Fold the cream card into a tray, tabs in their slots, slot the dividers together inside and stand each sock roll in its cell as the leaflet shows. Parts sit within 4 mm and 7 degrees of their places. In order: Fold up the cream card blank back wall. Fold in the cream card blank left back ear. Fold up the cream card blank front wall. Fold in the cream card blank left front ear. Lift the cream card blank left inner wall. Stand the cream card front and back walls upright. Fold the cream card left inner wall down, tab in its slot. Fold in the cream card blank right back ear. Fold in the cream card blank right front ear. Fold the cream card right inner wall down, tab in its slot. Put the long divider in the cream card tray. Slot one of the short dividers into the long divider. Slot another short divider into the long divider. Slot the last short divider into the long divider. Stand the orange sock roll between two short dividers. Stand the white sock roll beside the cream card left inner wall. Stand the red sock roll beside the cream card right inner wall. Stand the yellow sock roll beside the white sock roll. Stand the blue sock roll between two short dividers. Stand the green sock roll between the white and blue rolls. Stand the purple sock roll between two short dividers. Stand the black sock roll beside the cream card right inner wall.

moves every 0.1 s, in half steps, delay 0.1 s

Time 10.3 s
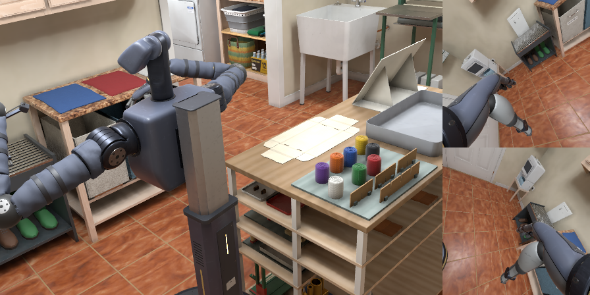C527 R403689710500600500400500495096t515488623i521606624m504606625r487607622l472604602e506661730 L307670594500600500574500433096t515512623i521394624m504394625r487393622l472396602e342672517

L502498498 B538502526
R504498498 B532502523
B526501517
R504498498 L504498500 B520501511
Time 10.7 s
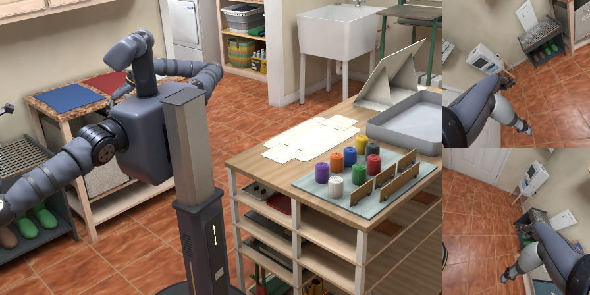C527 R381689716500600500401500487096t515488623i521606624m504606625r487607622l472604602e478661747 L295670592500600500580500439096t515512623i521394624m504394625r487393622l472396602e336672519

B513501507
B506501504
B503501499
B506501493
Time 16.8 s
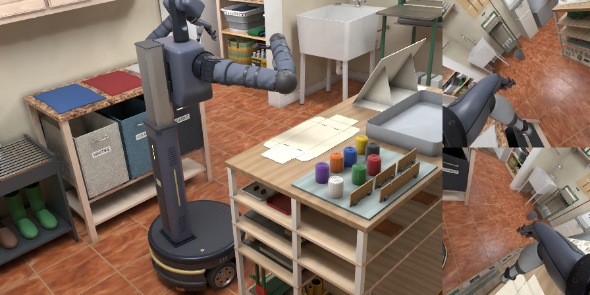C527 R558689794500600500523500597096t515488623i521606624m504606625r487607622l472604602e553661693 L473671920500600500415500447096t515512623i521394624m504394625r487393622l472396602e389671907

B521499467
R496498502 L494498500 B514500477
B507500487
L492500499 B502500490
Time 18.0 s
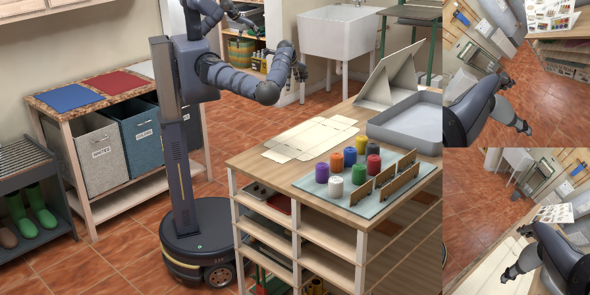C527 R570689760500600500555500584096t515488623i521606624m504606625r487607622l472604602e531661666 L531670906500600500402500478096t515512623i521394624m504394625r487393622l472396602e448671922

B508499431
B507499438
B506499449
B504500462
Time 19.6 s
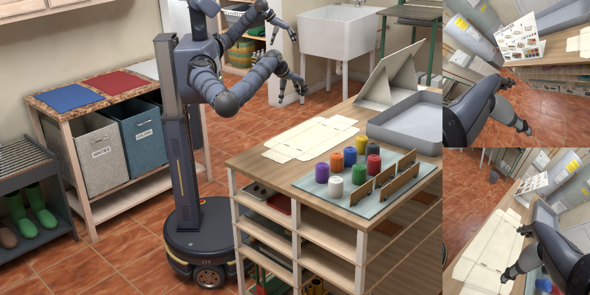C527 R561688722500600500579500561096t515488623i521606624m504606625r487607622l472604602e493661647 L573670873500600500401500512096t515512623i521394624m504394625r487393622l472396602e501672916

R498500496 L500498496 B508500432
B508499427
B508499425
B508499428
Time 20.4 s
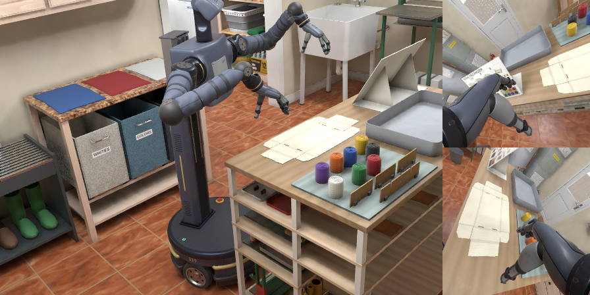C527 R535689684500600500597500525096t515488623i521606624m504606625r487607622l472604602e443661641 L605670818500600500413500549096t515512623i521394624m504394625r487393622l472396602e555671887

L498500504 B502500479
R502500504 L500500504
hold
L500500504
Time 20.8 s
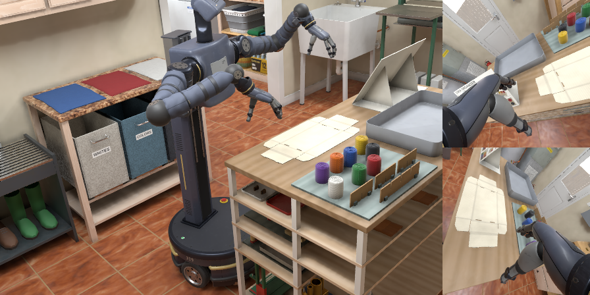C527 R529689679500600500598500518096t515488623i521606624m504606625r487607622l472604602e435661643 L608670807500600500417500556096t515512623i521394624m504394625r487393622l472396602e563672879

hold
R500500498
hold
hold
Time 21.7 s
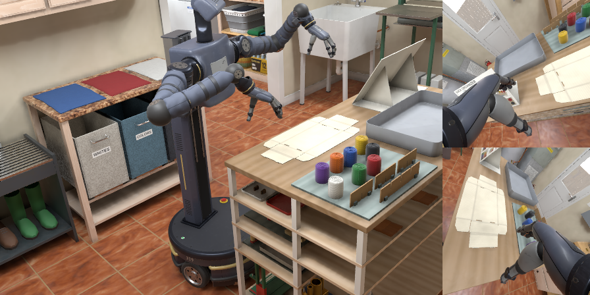C527 R529689679500600500598500519096t515488623i521606624m504606625r487607622l472604602e435661643 L608670808500600500417500555095t515512623i520394624m504410625r487402623l472398604e563672879

Li495500500m502547453r502559452l507563478
Lm502524459r504535447l506548454
Ll503520458
Ll501502479
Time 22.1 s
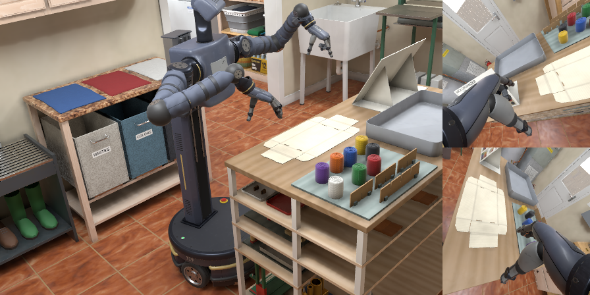C527 R529689679500600500598500519096t515488623i521606624m504606625r487607622l472604602e435661643 L608670808500600500417500555072t515512623i515395624m506456578r490460573l479462574e563672879

Lr500500498l500499493
Lr500500499l500499497
Rt500499500i500502500 Ll500499497
Rt500493497i500508496m500504498r500502499
Rt500485492i500515492m500513493r500509495l500505497
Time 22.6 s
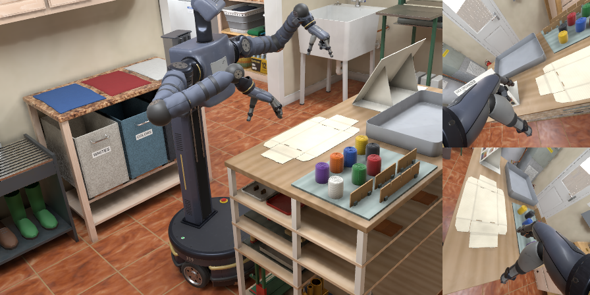C527 R529689679500600500598500519096t515488623i521606624m504606625r487607622l472604602e435661643 L608670808500600500417500555072t515512623i515395624m506457575r490460566l478461560e563672879

Rt501480487i500520486m500516489r500517489l499509494 Ll501500500
Rt499483487i500519485m500516488r500518487l498516486
Rt499489491m500511491r500512491l498516484
Rt499494494i500506494m500509493r500508493
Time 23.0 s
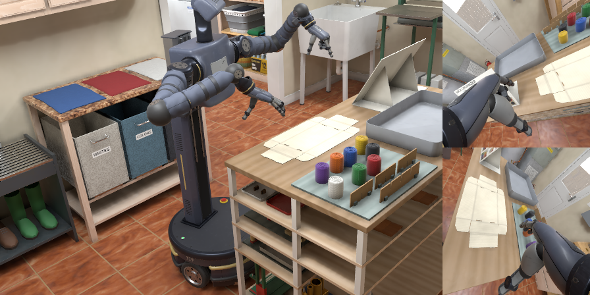C527 R529689679500600500598500519096t516470612i521624613m504622615r487622612l471612597e435661643 L608670808500600500417500555071t515512623i515395624m506457575r490460566l479461560e563672879

Rm500505496r500505496
hold
Rt500502502i500498502m500498502r500498502l500499501 Lt500498500i500504501
R509508513500496500500t500509508i500489509m500489509r500489509l501490510 L503510482500504500500t500490501i500515501
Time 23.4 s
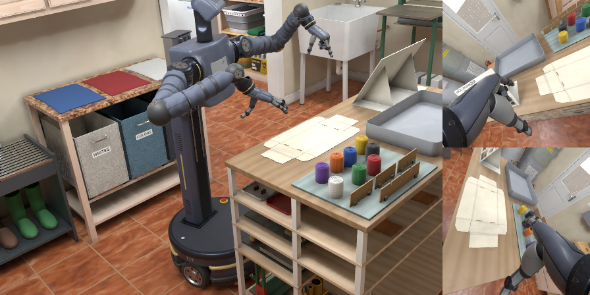C527 R529689679500600500598500519096t515464606i521630607m504630608r487630605l470622587e435661643 L608670808500600500417500555071t515512623i515395624m506457575r490460566l479461560e563672879

R520518530500492500500t500512510i500487510m500488510r500487510l501488511 L509524459500510500500t500487501i500517497
R529526542500490500500t500512508i500487509m500487509r500487509l501488510 L514532447502512500500t500486499i500514494e506454504
R534528547500488500500t500508505i500487508m500487508r500487508l501494505 L516532447502512500500t500488493i501513483e524492482
R534528547500488500500t500505503i500488507m500488507r500489507l500495503 L514530447500512500500t500487485i501511486
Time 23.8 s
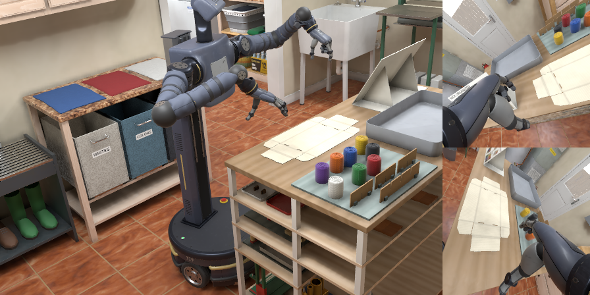C527 R533692684500600500597500523096t515474616i521617617m504619618r487618615l472610598e441663642 L609675801500600501420499560049t515499624i515413622m506457574r490460566l479461560e563666880

R540534553500486500500t500503502i500494504m500495503r500496503l500497502 L515536435498514502500t500489485i500505492
R549542568500484498500t500504502i500496502m500496502r500496502 L518544423500518502500t500493490i500503497
R556548581500480498500t500507504i500498501m500498501 L521550411502520500500t500495495
R559550583500478500500t500504502i500496502m500496502 L522552407502522500500t500496500i501504499m500500499r500500499l500500499
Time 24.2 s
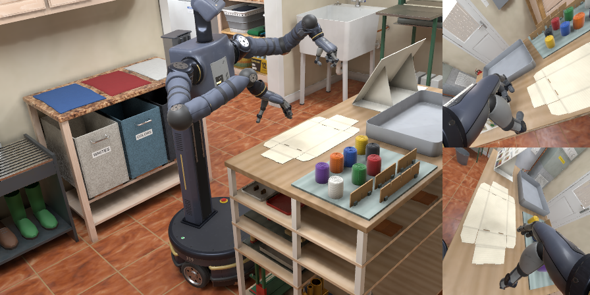C527 R542699696500600500594500533096t515481619i521608623m504609624r487609621l472604603e455668643 L613682788499600501427498568030t516485609i516423609m506457574r490460566l479461560e573675868

R559550583500478500500t501515503i500490503m500493501e594530530 L522552407502522500500t500500499i500501500m500499500r499500500l500501500
R557550585500480498500t501503501i500499500m500499500e589526535 L521550409500522500500t501499499r500500501l500501500
R557550585502480498500i500503499m500502500 L521550409500520500500i500499500r500500501l500500501
R557550583502480498500 L522550407500520500500
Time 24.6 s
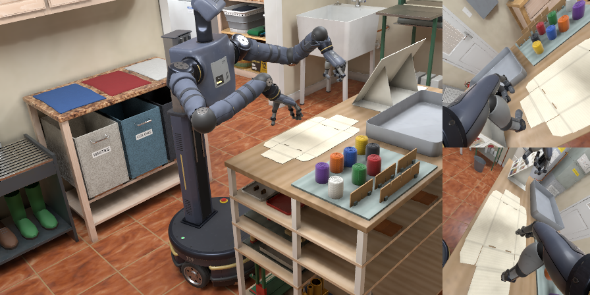C527 R554710714500600500588500548093t515492623i521597627m504603626r487606622l472605602e475675649 L617693768498600503439496579026t516482607i516426608m506456574r490460566l479461560e580685851

R554546577500480498500 L522550407502522500500l500499500
R547540566500482498500 L521552409500522500500
R536532551500486498500 L521554411500520500500
R523522536500492500500 L521554411500520500500
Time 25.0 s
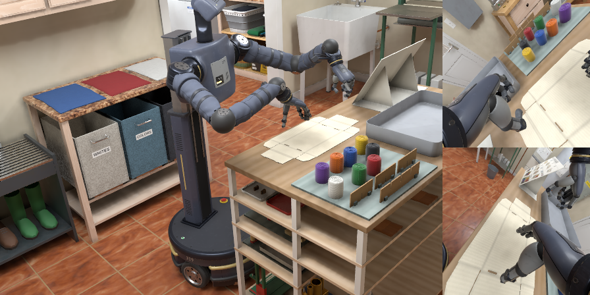C527 R566720730500600500580500560096t516488623i521605625m504606626r487606622l472605602e491681659 L622704749498600505452494588026t517481606i516425608m506456574r490460567l478461560e584690833

R514512521500496500500 L521554413500520500500
L521554417500518500500
L518550429500516500500
L514538447500512500500
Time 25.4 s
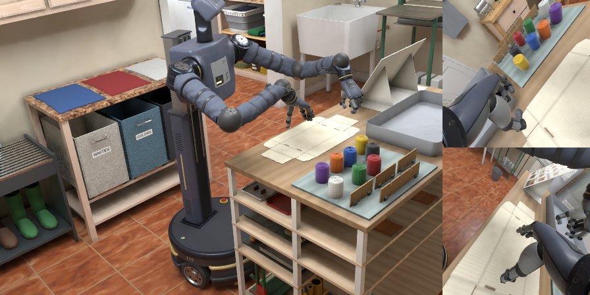C527 R570723736500600500577500563096t516488623i521605625m504606626r487606622l472605602e496683663 L626716730497600507466493594026t517481606i516425608m506456575r490460567l478461560e585692816

L509526467500508500500
L505512486
L502502498498500498500
hold
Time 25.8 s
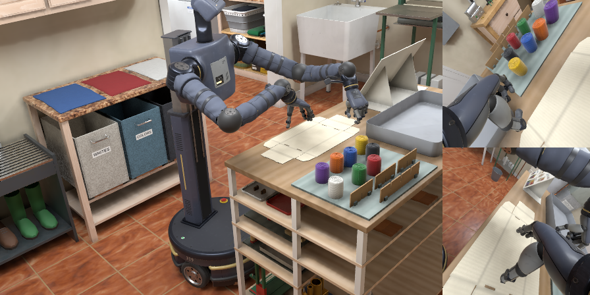C527 R570723736500600500577500563096t516488623i521605625m504606626r487606622l472605602e496683663 L628722722497600507472492596026t517481606i516425608m506456575r490460567l478461560e584692807

hold
hold
hold
hold
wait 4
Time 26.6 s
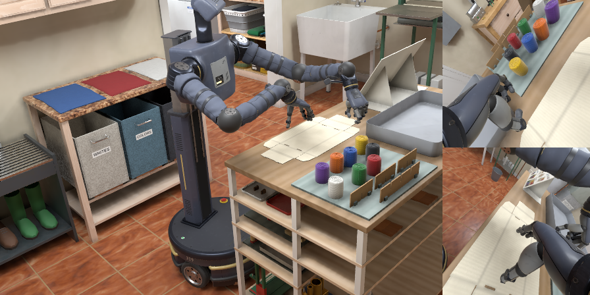C527 R570723736500600500577500563096t516488623i521605625m504606626r487606622l472605602e496683663 L628722722498600507472493596026t517481606i516425608m506456575r490460567l478461560e584692807

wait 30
R503522506
R507548513
R507564513500500498500
R505564510
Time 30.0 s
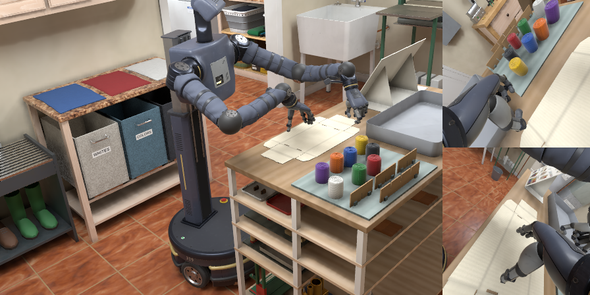C527 R571730737500600500577500563096t516488623i521605625m504606626r487606622l472605602e496686664 L628722722498600507472493596026t517481606i516425608m506456575r490460567l478461560e584692807

R502554504
R500540502
R500530500
R500526500
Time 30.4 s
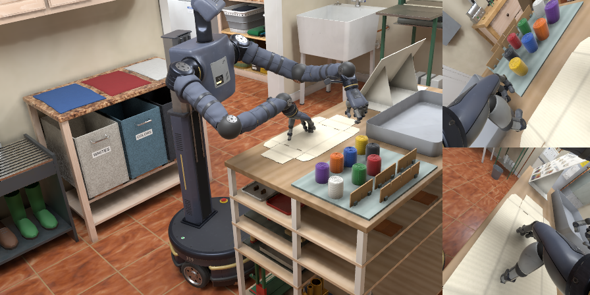C527 R571740738501600500577499563096t516488623i521605625m504606626r487606622l472605602e495692667 L628722722498600507472493596026t517481606i516425608m506456575r490460567l478461560e584692807

R498530500e498506502
R496536496500500504500m500501500 L500504498
R491536483t500501501 L491510489
R481536468t500502501 L480514476
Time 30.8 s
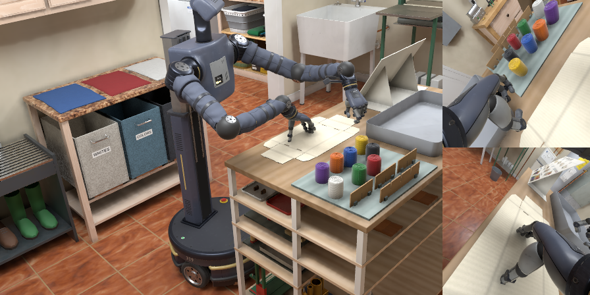C527 R571741738503600501577497563096t516488623i521605625m504606625r487606622l472605602e494692666 L626722722498600506472493596026t517481606i516425608m506456575r490460567l478461560e584692807

R470536449m500502501 L469516463
R461536433m500499501 L459518457
R458536428t498496499m499497502 L452522452
R458536430m499496502 L450524450
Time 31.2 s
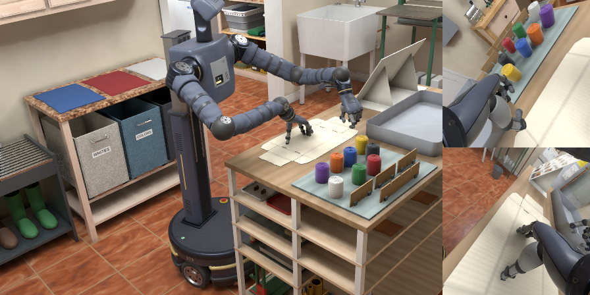C527 R567741730502600500577498563096t516492624i521605624m505610624r487606622l472605602e490691662 L619725715498600506472493596026t517481606i516425608m506456575r490460567l478461560e582695804

R459536432t498495498m499495502 L452524450
R461536433t498494498m499494502 L452524450
R465536439500500504500m499493502 L452524450
R470536447t498493497m499491502 L454522454
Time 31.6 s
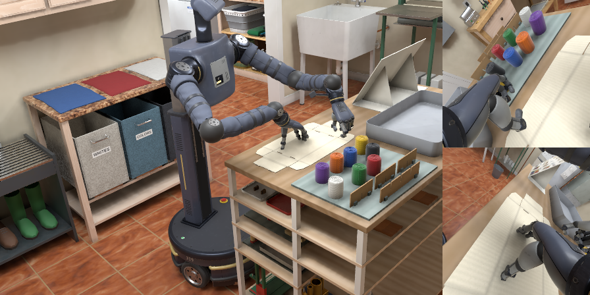C527 R560741719502600500577498564096t516492624i521605624m505611624r487606622l472605602e479689655 L608730705498600506472493596026t517481606i516425608m506456575r490460567l478461560e579698798

R481540468t497492497m498491502 L461520459
R491542487t497492497m498490502 L469516463
R495544492t497492497m498490503 L476514472
R493546491m499490503 L482512478
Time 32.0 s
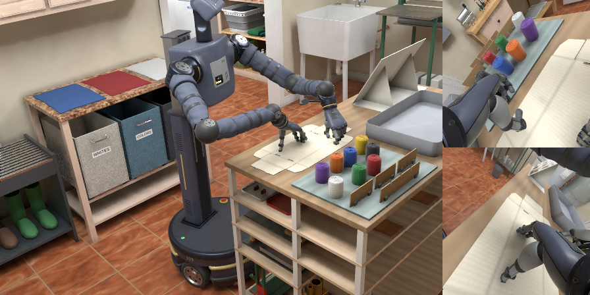C527 R559741717503600501577497564096t515488623i521605624m504608624r487606622l472605602e475689653 L600733698498600506472493596026t517481606i516425608m506456575r490460567l478461560e575700793

L491508487
R491546487
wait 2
Rt499497499
Rm500493503
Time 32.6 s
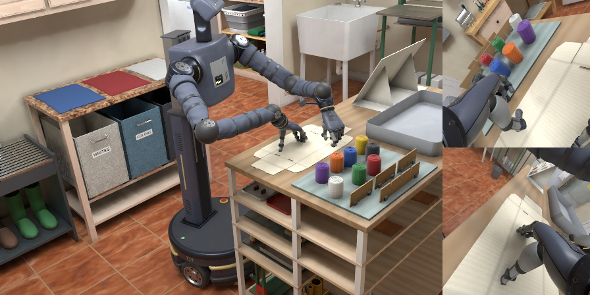C527 R559741717504600501577496564096t514486622i521605624m504606625r487606622l472605602e475689654 L597734696498600506472494596026t517481606i516425608m506456575r490460567l478461560e574701791

Rt499498499 L506506495
L509508493
Rt499499499 L507506491
hold
Rt499499500
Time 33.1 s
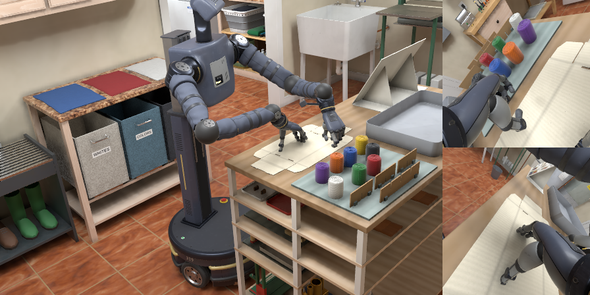C527 R559741717504600501577496564096t515487622i521605624m504606625r487606622l472605602e475689654 L598734696498600506472493596026t517481606i516425608m506456575r490460567l478461560e574701791

Rt499499500
Rm500493504 L504506496
R491548487t499500500 L504522496500498502500
R491550487 L502544498502496502500
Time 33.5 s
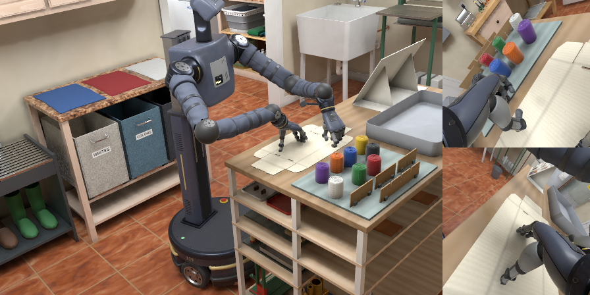C527 R559741717504600501577496564096t515486623i521605624m504606625r487606622l472605602e475689653 L598734696498600506472494596026t517481606i516425608m506456575r490460567l478461560e574701791

L500554498
Rt499501500m499493502 L502548496
L502538498
R493552485 L500528500
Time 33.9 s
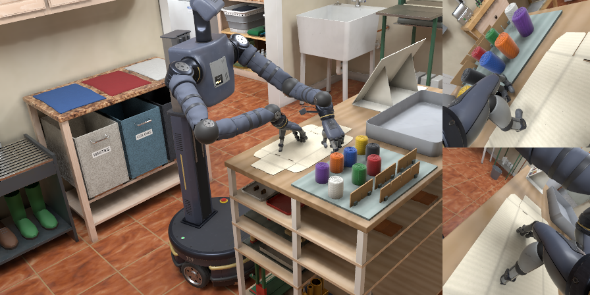C527 R559741717505600501577496563096t515486622i521605624m504606626r487606622l472605602e475689653 L597744696498600507470493595026t517481606i516425608m506456575r490460567l478461560e572704791

R495552482t499503501 L498518504
Rm499494502 L493512509
R496550480t498504501 L493510509
R498550478t498504501m498494502 L495510508506500502500
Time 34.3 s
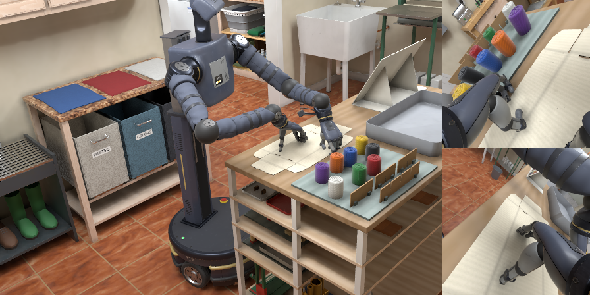C527 R559741717504600502577496564096t516486622i521605624m505606625r487606622l472605602e475689654 L596745698498600506470494595026t517481606i516424607m506456575r490460567l478461560e571706793

Rt497504501m497494502 L493510507510500505500
Rt496505501 L491510507512500505500
Rt495506502 L494508505i501507500
Rt494507502m495493503 L496508502i501510499
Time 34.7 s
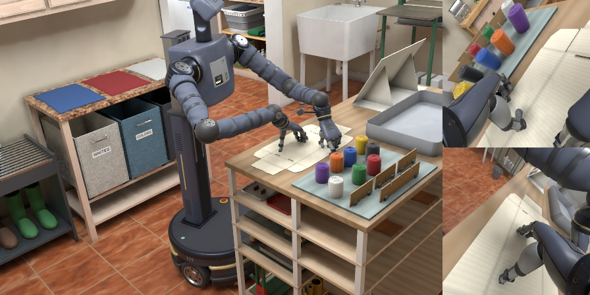C527 R559741716503600502577496564096t518486622i521605624m507606625r487606622l472605602e476689654 L595744699497599510469490595030t517481606i515417608m506456575r490460567l478461560e572706793

L496506502i502512499
Rt493508502m494493503 L496504500i502514498
R497550482t492507502 L496502500i502516497
Rm493493503 L496498500504502502500i503517496
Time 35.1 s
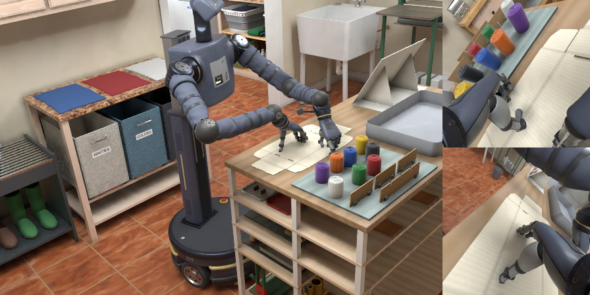C527 R559741716503600502577496564096t518487623i521605624m506607625r487606622l472605602e475689654 L595744699497599511469489594030t517481606i515416610m506456575r490460567l478461560e572705793

Rt492508502 L496496502i503518495
Rt491508502m493493503 L496496502506502502500i503520494e508490501
Rm493492503 L494494503506502504500i504521493
Rt491509502 L494492503506504504500i504522492
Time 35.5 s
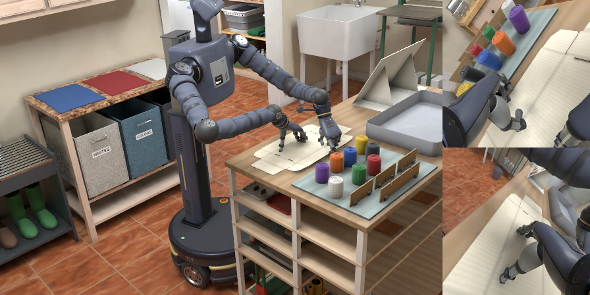C527 R559741716503600502576496564096t517487623i521605624m505607625r487606622l472605602e475689654 L595741699496599513469487594030t517481606i515417610m506456575r490460567l478461560e573704793

Rm493492503 L492490505506504504500i504523491
Rt490509502 L489488509508502505500i504524490
Rm492492503 L487486511i505525490
L485488515508504503500i505525490
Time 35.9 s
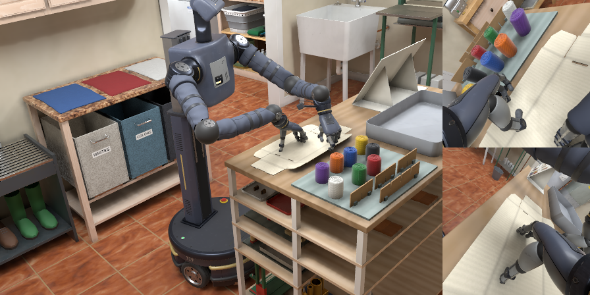C527 R559741716504600502576496564096t516487623i521605624m505607625r487606622l472605602e475689653 L594736700495599515469484594028t517481606i516420607m506456575r490460567l478461560e574701791

Rt490509501m492492502 L483492517i504524491
L484500519
L491504515i501505499
Rt492510502 L500496504i498487507
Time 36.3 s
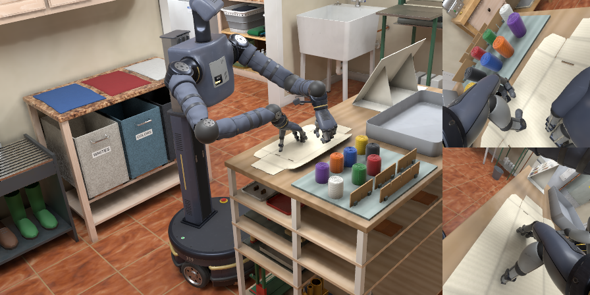C527 R559741717503600502576496564096t514487622i521605624m503606625r487606622l472605602e475689654 L590733704495598518470482594017t517481606i520443599m506456574r490460567l478461560e575701793

R500550478 L511502489i497483508
R498550480m495492503 L526506472i497486506m500501500
R497550482t493511502 L541514469498498502500
R497550484m496491503e496506502 L550526476494492500500
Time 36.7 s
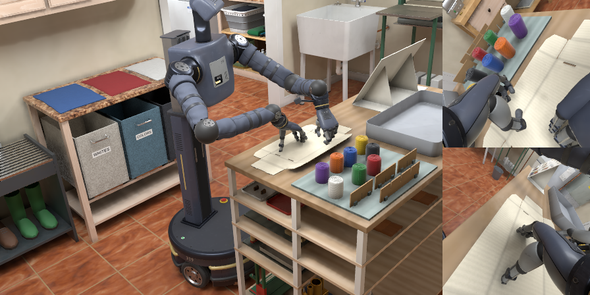C527 R559741717504600502577496564096t513488623i521605624m502607625r487606622l472605602e475689654 L592733702495598518470481594025t517481606i517426607m506456575r490460567l478461560e575700792

R495550486t494510502 L547536484494488500500
R495550488t495510502 L537538487498488500500
Rm498491502 L523530490500492500500
R495550486t497511503 L513516493500496500500
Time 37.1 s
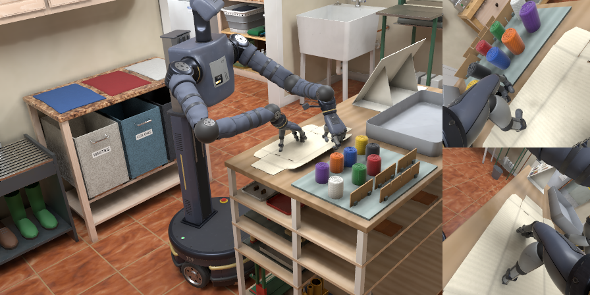C527 R558741717504600501577496564096t511487623i521605624m501607625r487606622l472605602e475688653 L600738699494599515463484592025t517481606i516425607m506457575r490460567l478461560e574700789

Rt498511503 L506508497
Rt499511503m499490503
Rt500511503m500490503
hold
R495550486t501510503m501490503
L506508497
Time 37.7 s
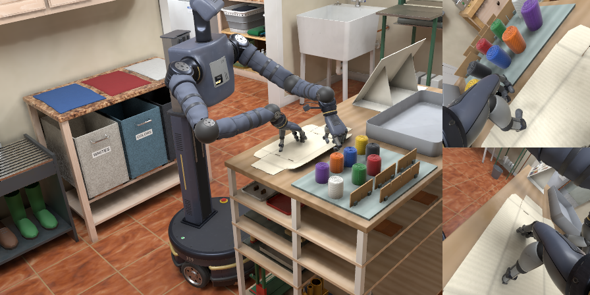C527 R558741717504600501577496564096t512488623i521605624m502607625r487606622l472605602e475688653 L600739699494599514462485591025t517481606i516425607m506457575r490460567l478461560e574700789

Rt501511503
Rt501511503m500489504
Rt502511503
Rm500488504
Rm500488503 L504510496500498500500
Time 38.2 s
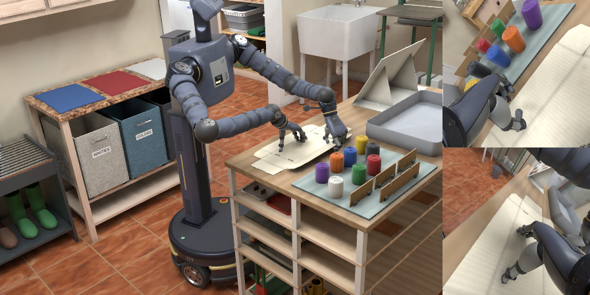C527 R559741717504600501577496564096t514488623i521605624m503607625r487606622l472605602e475688653 L600739699494599514462484591025t517481606i516425607m506457575r490460567l478461560e574700789

L506524500498492500500
Rt502511503 L503534506498488500500
L501528510498488500500
Rt502511503 L499516512500490500500
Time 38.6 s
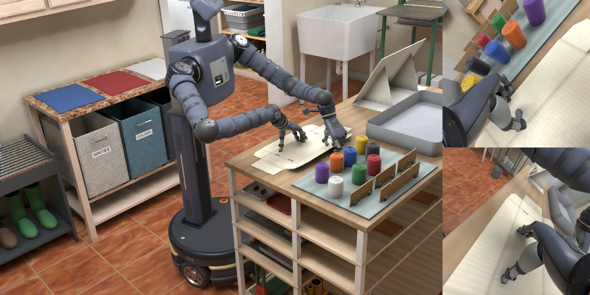C527 R559741717504600501577496564096t514488623i521605624m504607626r487606622l472605602e475688653 L600743700494599512457486589025t517481606i516425607m506457574r490460567l478461560e573703791

Rm500488502 L497510516500494500500
Rt503511503 L497506518498494498500
Rm500487502 L501500518494488498500m500499500
L503490516496486500500
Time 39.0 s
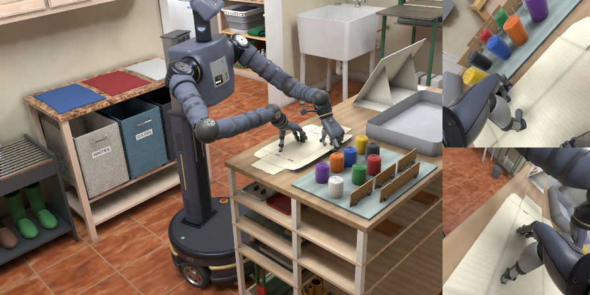C527 R559741717504600501577496564096t514487623i521605624m504607625r487606622l472605602e475688653 L599744704495599510452489587026t517481606i516424608m506457575r490460567l478461560e573706796

L505480516504490502500i500501500
Rt503512503 L506474521510496505500
L504472524i500503499
L500472530i500505498m500501499
